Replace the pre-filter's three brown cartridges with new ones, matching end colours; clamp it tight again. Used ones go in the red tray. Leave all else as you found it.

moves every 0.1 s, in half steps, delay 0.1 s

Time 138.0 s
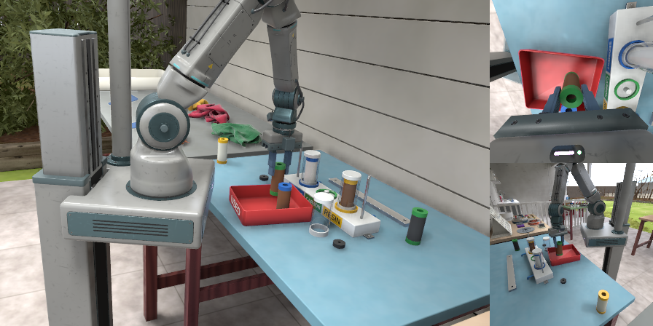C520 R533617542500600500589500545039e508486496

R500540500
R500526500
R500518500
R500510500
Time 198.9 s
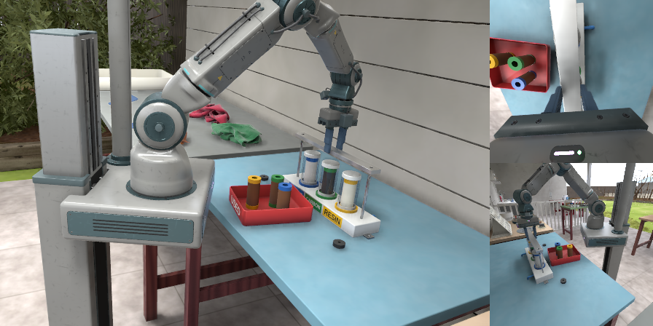C520 R573597548500600500589500545034e523496489

R497512500
R498510499
R501510498
R501510498
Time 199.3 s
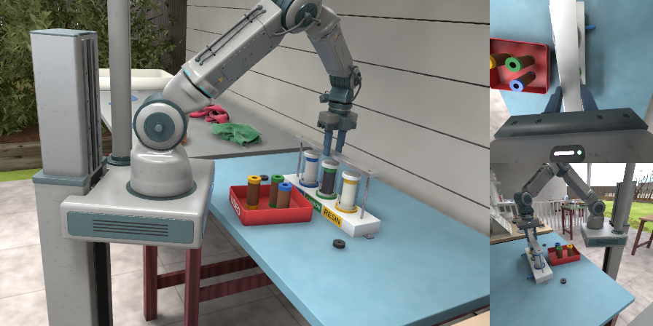C520 R573600548500600500589500545034e524497489

hold
hold
hold
hold
R500502500
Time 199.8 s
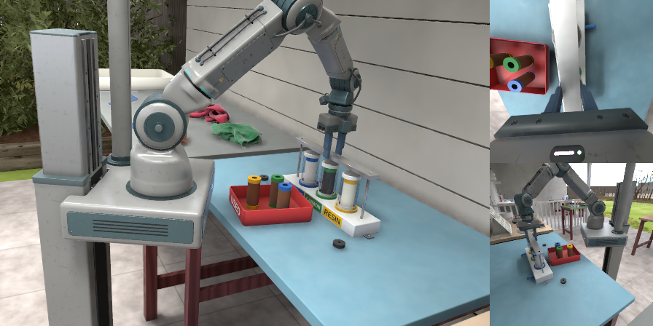C520 R573601548500600500589500545034e525498489

R499508502
R499512502
R498514499
R498512499
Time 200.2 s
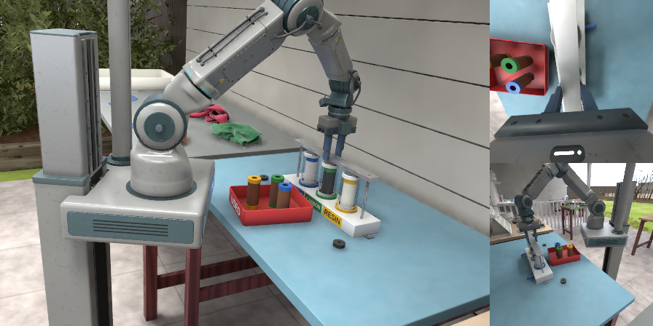C520 R573603548500600500589500545034e525499490

R498510499
R500506500
hold
hold
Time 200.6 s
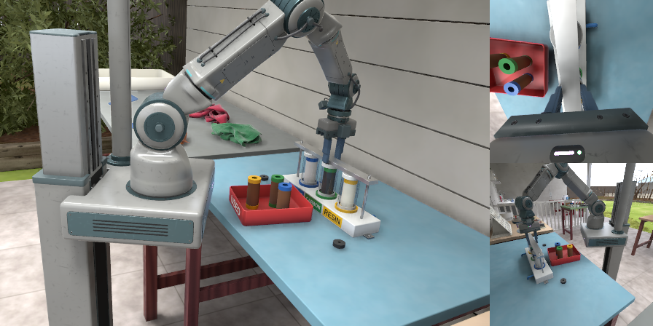C520 R573605548500600500589500545034e526499490

R500498500
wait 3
R500500500500500500517
hold
hold
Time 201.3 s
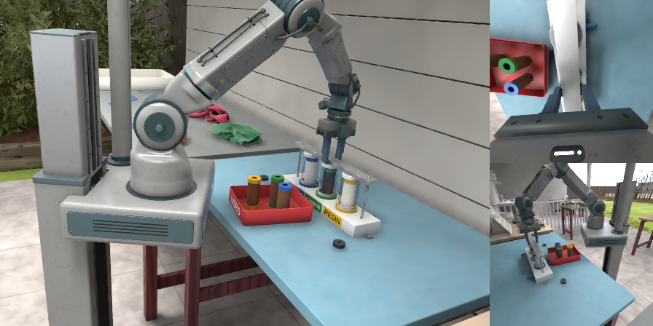C520 R573605548500600500589500545051e526499490

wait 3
R500488500
R499474502500498500500
R492452507500486500500
R482438516500472500496
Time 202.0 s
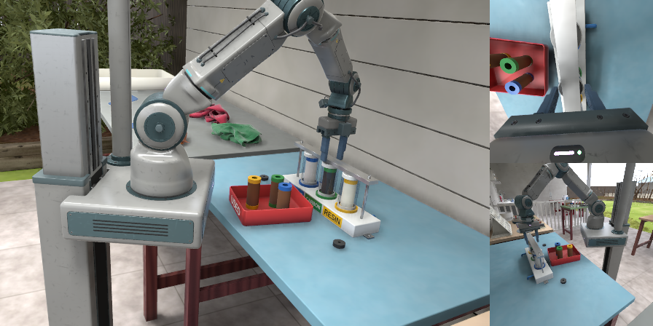C520 R573602548500600500589500546051e525498490

R467440532500464500500
R451454548500462500500
R441476558500460500500
R437490563500460500500
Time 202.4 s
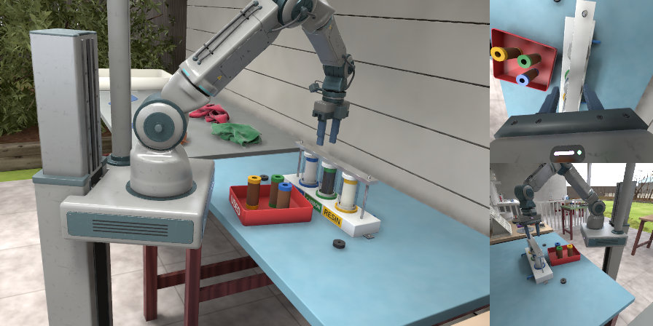C520 R567591554500600500577500564047e521494490

R435500563500460500500
R436504564500460500500
R437510563500462500500
R437514563500462500500
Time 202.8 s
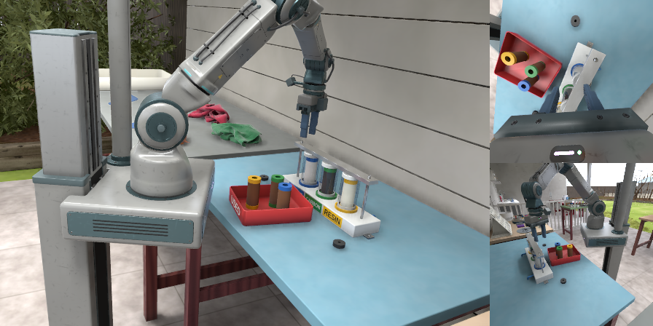C520 R554590567500600500556500583047e519494496

R437520563502462501500
R439526561502460501500
R441536558500460500500
R445542556500462500500
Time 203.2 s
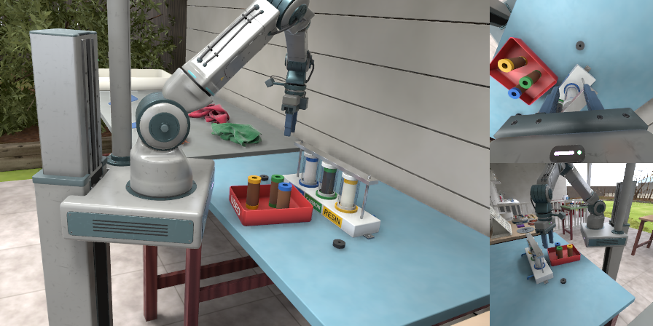C520 R541594580500600500531500595047e520497504

R450554550500462500500
R457562545502462501500
R464572535502460501500
R473578527500460500500
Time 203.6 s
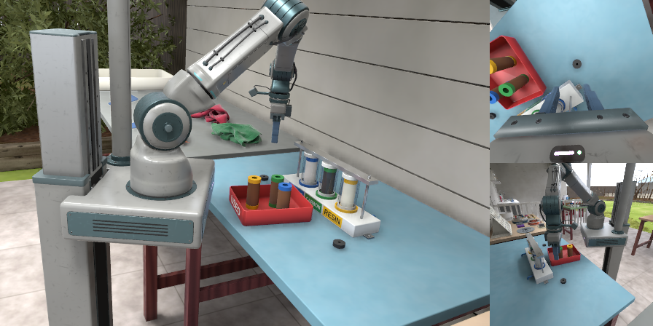C520 R531605590500600500505500600047e522504514

R483582518501462498500
R488578511501466498500
R493562505502476501500
R499542502500486500500
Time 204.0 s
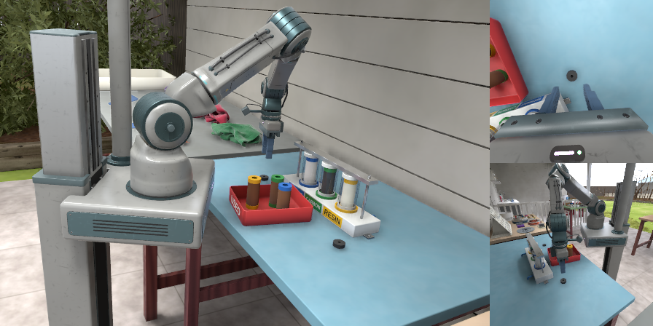C520 R527623595500600500476500597047e527516522

R501520498500494500500
hold
hold
hold
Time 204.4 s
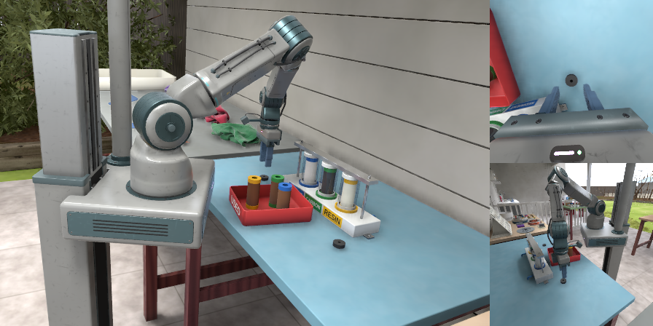C520 R527627595500600500472500596047e527518523

hold
R500508500
R502520501500504500500e508514503
R502538501500508500500e510526510
R502550501500510500500
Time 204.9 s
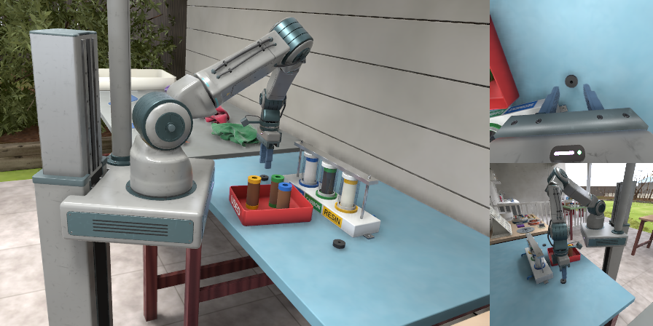C520 R527629595500600500473500596047e528519523

R498552499500508500500
R498546499500508500500
R500534500501506498500
R501524498501504498500
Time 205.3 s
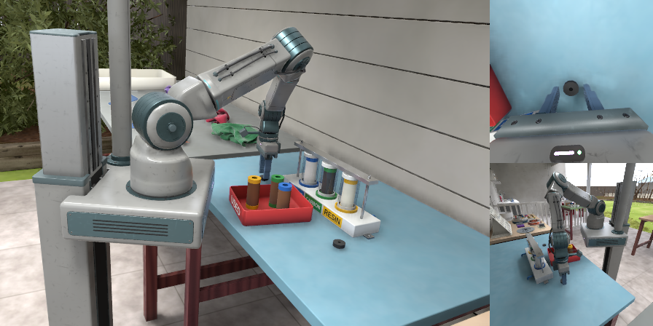C520 R527639595500600500479500598047e529525526

R500512500500502500500
hold
R500500500
R500500500500500500481
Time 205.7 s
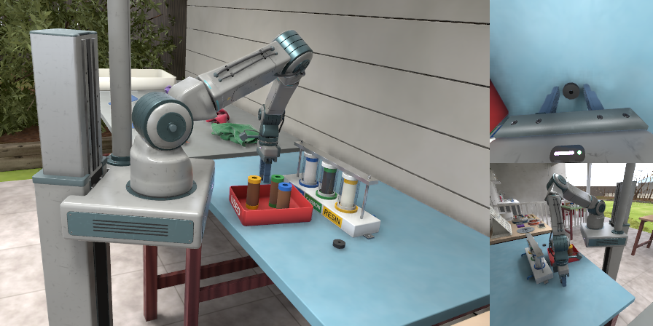C520 R527642595500600500480500598047e529526528

hold
R500500500
R500500500500500500495
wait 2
R500488500
R500472500
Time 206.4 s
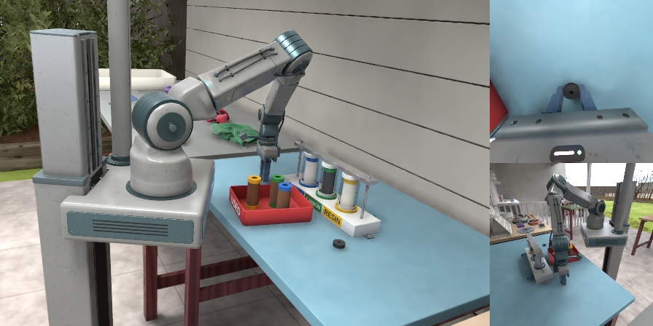C520 R527642595500600500480500598031e529526528

R501448498
R501426498500498500500
R505406497500496500500
R509396495500496500500
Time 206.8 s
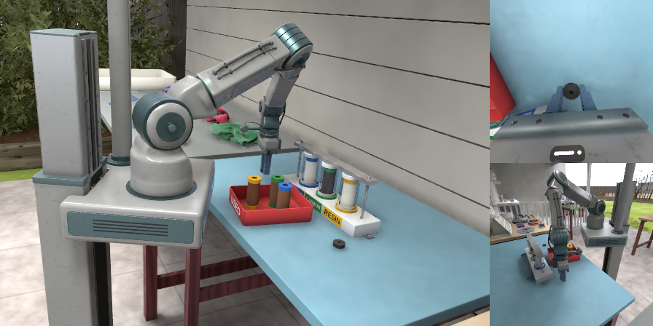C520 R527632595500600500480500598031e528521525

R515392494500496500500
R522394492500496500500
R532396489500496500500
R540400486500496500500
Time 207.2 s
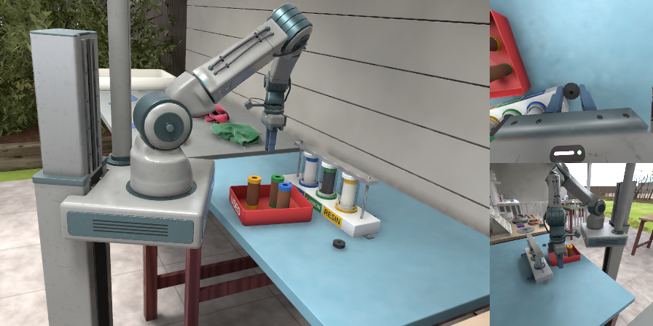C520 R530611594500600500477500597031e525510517

R555408480500496500500
R566420475499496502500e508486458
R575432473
R576448471500496500500
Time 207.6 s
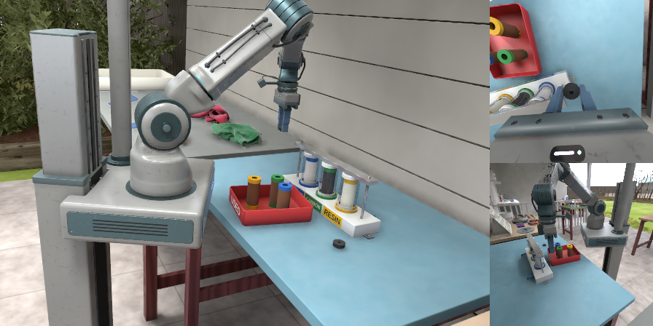C520 R540592590500600500474500597031e524504509

R567468474
R552488480500498500500
R530510488
R512520497
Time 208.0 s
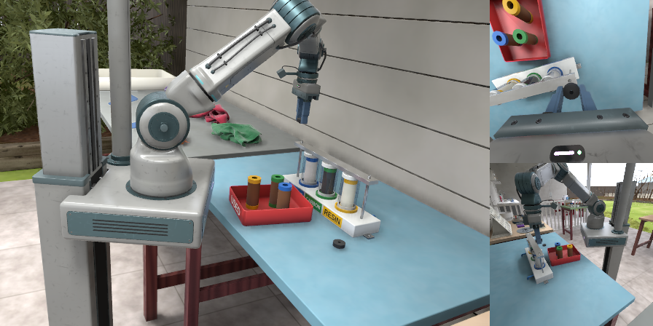C520 R555585584500600500473500596031e528505504

R500516500
R500506500
hold
hold
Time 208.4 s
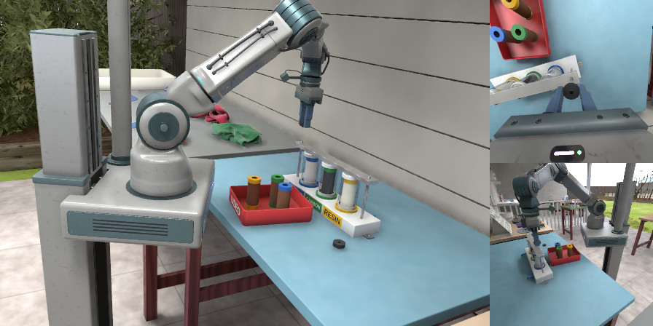C520 R555587584500600500473500596031e528506504

hold
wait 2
R500510500
R499520502
R499536502
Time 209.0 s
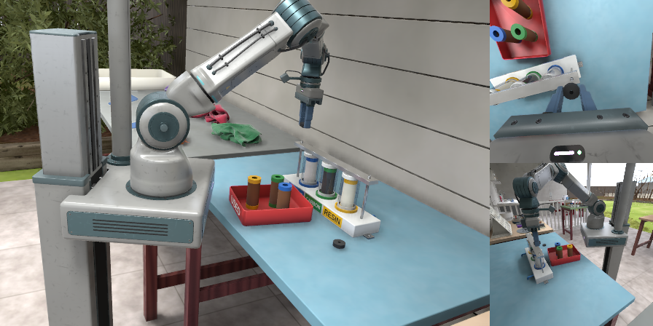C520 R555589584500600500473500596031e528506504

R499542502
R498544499
R498538499
R501526498
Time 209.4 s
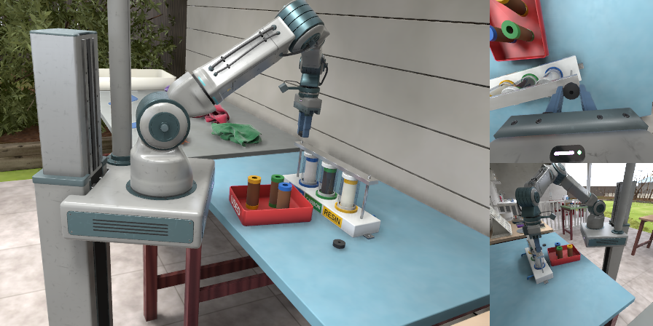C520 R555597584500600500473500596031e530509505

R500516500
R500510500
R500510500
R500506500
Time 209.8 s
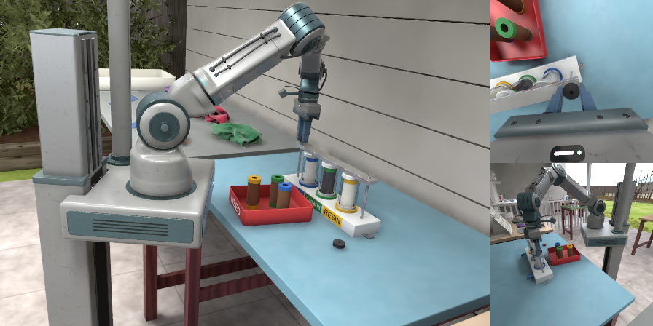C520 R555600584500600500473500596031e531510506

hold
hold
R500504500500544500500
R500504500500590500500
R500504500500616500500e478480515
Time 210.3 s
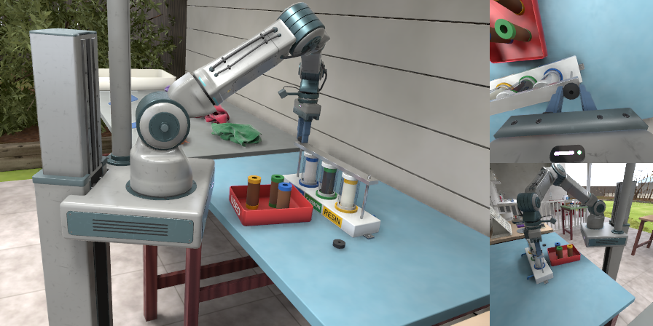C520 R555600584500600500481500598031e530510506

R500504500500618500500
R500504500498620499500
R500504497498620499500
R500504497498620499500
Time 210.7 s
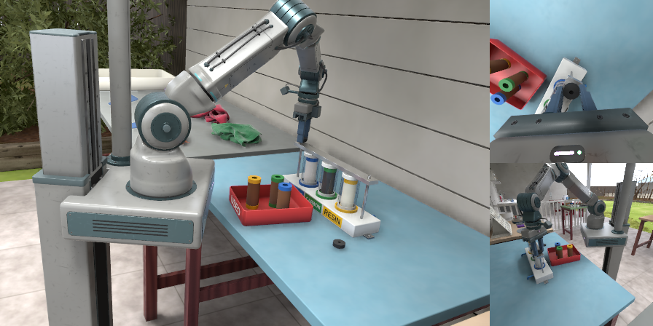C520 R555600584500600501558500581031e525506510

R500504497497620500500
R498504499497620500500
R498506499497618500500
R498506499499618502500
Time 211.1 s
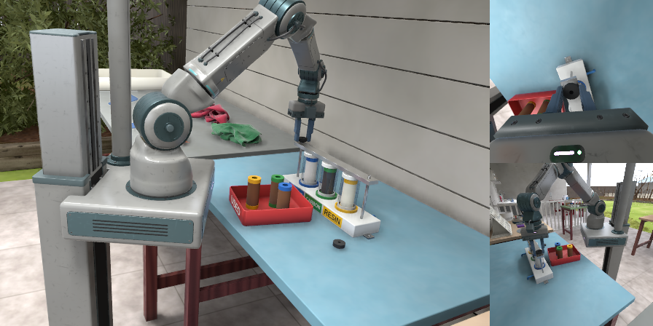C520 R555600584500600501599500513031e519502515

R498506499499620502500
R498506499497620500500
R498506499497620500500e478494521
R498506499499620502500
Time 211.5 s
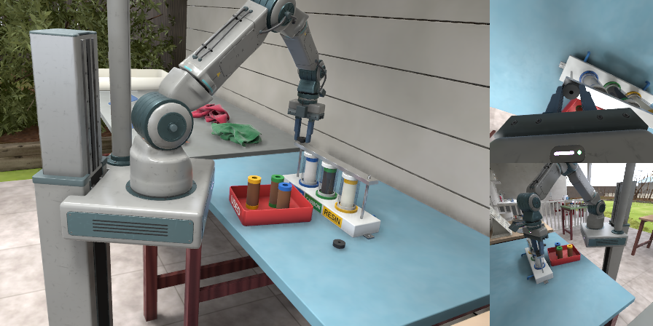C520 R555600585500600501577500436031e514499519

R498506499499618502500
R498506499499618502500
R498506499499620502500
R498506499497620500500
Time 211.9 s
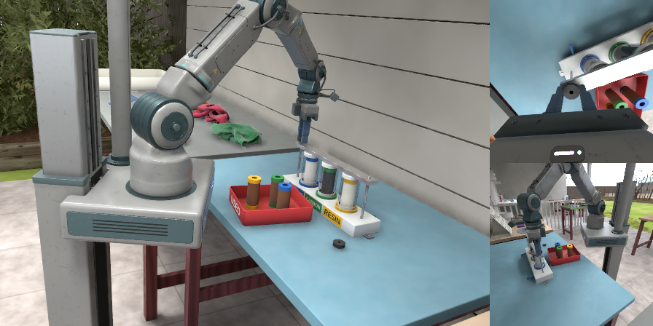C520 R555600585500600501496501400031e508497525

R498506499497620500500
R498506499499620502500
R498506499499618502500
R500506500497618500500
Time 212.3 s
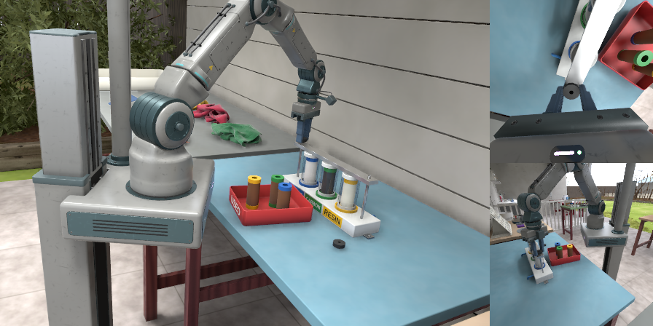C520 R555600585500600501431501428031e503497528

R500504500497620500500
R500504500499620502500
R500504500499620502500
R500504500499618502500
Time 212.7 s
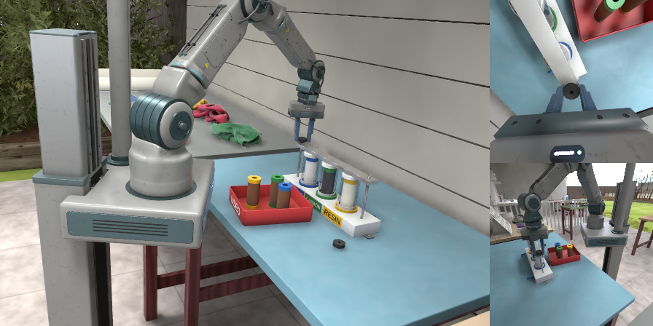C520 R555600585500600501400500501031e498498533

R500502500499612502500
R500502500499574502500
R500502500499532502511
hold
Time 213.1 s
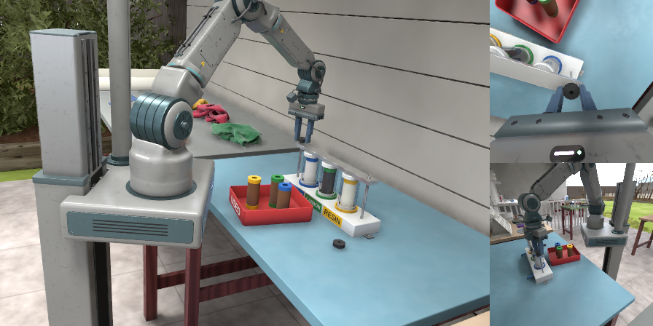C520 R555600585500600500425500566031e494499538

R500502500500500500500
hold
hold
hold
